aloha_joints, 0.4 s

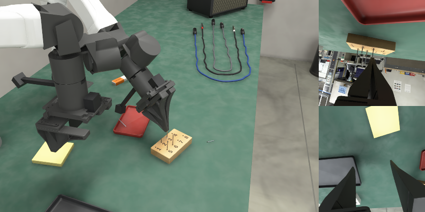R joints 52 32 65 84 92 46, 270 13 114, 2 -3 -100, -10 99 -3, 75. L joints 15 -2 137 -6 88 -2, 436 194 51, 74 -24 -63, 31 95 1, 1. Camera 632 -357 523, -29 77 -57, 93 36 1
[0.265, -0.030, 2.385, -0.107, 1.538, -0.035, 0.01, 0.912, 0.553, 1.139, 1.460, 1.607, 0.809, 1.00]

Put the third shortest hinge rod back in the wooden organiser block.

[0.265, -0.030, 2.416, -0.146, 1.538, -0.040, 0.00, 0.912, 0.553, 1.139, 1.460, 1.607, 0.809, 1.00]
